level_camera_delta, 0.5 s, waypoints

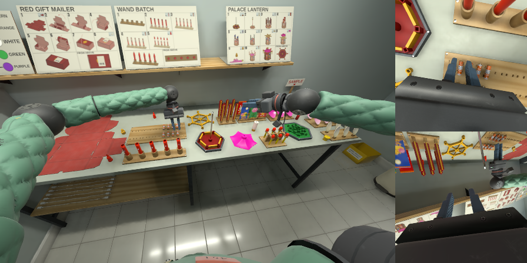R 237 312 546, -57 42 70, -78 0 -63, 36. L -130 526 621, 10 96 -26, -99 7 -9, 21. Base. Camera 614, 0 67 75, 100 0 0

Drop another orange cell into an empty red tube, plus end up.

R499499499500500500500 L495544529480496507500
